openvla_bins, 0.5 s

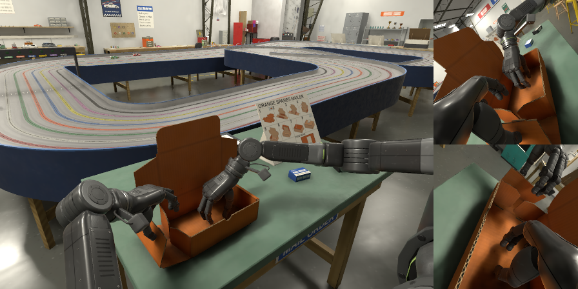R 1 213 775, -5 91 41, -88 15 -45, 35, tips 15 21 124, 24 72 126, 6 72 125, -10 40 66, -22 39 60. L -131 186 640, 20 74 64, -47 65 -60, 70, tips 15 -3 124, 24 -89 125, 6 -88 125, -9 -40 66, -22 -39 59. Base. Camera 534, 1 -91 -42

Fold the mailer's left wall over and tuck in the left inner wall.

128 128 128 128 128 128 54 128 128 128 128 128 128 128 128 128 128 128 128 128 128 128 153 125 164 148 186 144 174 128 126 128 128 128 128 128 128 128 128 128 128 128 128 128 128 128 128
